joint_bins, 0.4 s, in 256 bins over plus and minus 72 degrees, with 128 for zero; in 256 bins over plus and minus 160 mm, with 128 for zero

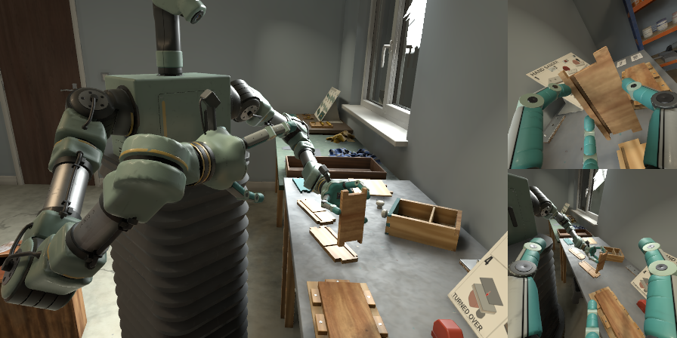R joints 49 31 -20 106 -84 97 -140, 416 -67 1200, -27 95 -13, 92 21 -34, 142, tips 0 -82 147, 71 41 147, -71 41 147. L joints -34 64 -5 124 65 24 61, 411 311 975, 89 -45 0, -45 -89 1, 77, tips 0 56 146, 34 -23 147, -33 -25 147. Torso joints 408. Base. Camera 853 -477 1365, -69 65 -31, 68 73 1

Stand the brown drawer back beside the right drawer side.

128 128 128 128 128 128 128 255 128 128 128 128 128 128 128 128 128 129 128 126 127 127 128 129 111 128 128 128 128 128 128 128 128 128 128 128 128 128
